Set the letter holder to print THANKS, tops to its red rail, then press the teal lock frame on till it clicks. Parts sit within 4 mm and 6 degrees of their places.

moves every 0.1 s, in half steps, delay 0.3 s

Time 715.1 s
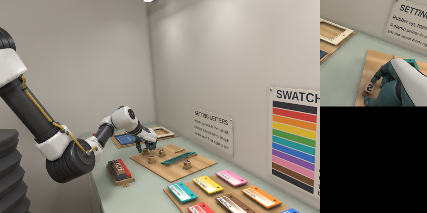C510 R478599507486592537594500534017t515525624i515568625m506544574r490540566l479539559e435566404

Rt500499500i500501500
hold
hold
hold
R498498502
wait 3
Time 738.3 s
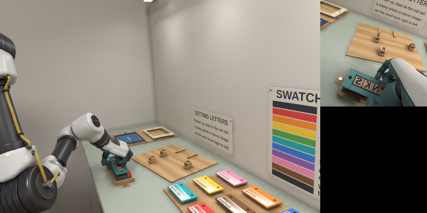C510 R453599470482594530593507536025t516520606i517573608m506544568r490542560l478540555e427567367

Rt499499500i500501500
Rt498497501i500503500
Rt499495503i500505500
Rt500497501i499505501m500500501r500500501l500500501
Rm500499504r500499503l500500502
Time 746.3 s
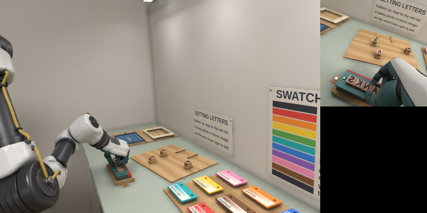C510 R454596466485592535592500540005t517532623i516561624m507544569r490540561l479540555e432562360

Rt499510498i501492498m500500497r500501498l500501498
Rt500516496i502487496
Rt499515496m500501498l500501499
R500522500t499514496i501488496r499501499l500501499
R500512500t499511497i501491497
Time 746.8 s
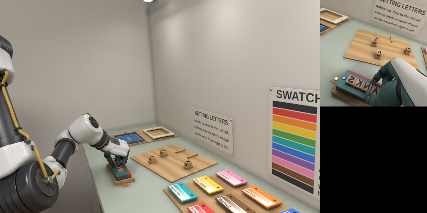C510 R454596466485592536592499540006t518532623i517561624m507544564r491541557l479541552e432562360

R500500500t499504499i500497499r500501500
R500486498t500499500i500501500m500499501r501499501l500499501
R500462498t500497500i500503500
R498434500t500501500i501500500
R496414499t500494501i500506501m500500502r500500502l501500501
R496404501t499481501i499519501m500500506r499499502l500500503
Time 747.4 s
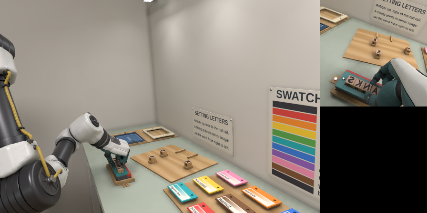C510 R455595466485593534592500539008t517530623i516562624m507544564r491541557l478541552e434561359

R495412503t498469501i498531501m500500506r499501504l500499503
R497430504m500500506r499500504
R497460504i500514500m500500504r500499503l500500502
Rm500500503r500499503l501500502
Rr500500502
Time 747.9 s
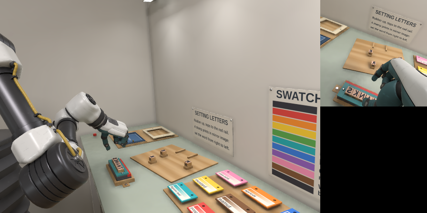C510 R455576465486593535592500539044t516507625i515588626m507544570r490540561l478540555e452551362

Rt500499500r500500502l500500502
Rm500500501r500501502l500500502
hold
hold
R495500505
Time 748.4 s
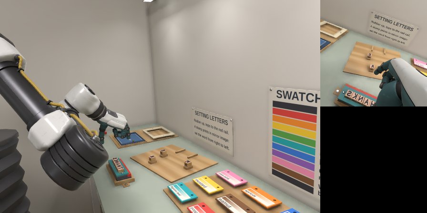C510 R455572465486593534592500539057t515498624i515596626m507544573r490540565l478540558e456547362

R493500505
R493500505
hold
hold
hold
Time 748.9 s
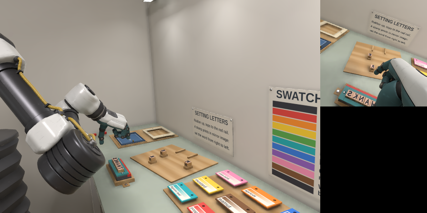C510 R455572466486593534592500539057t515498624i515596626m507543574r490540566l478540559e454550363

hold
hold
hold
hold
hold
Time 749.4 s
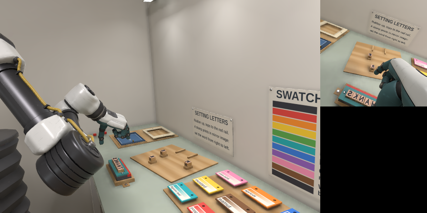C510 R455572466486593534592500539057t515498624i515596626m507543574r490540566l478540559e454550363

hold
hold
hold
hold
hold
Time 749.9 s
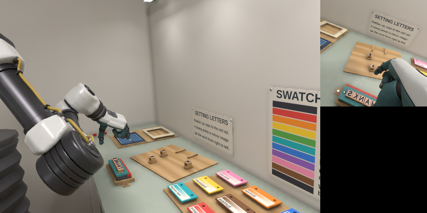C510 R455572466486593534592500539057t515498624i515596626m507543574r490540566l478540559e454550363

done
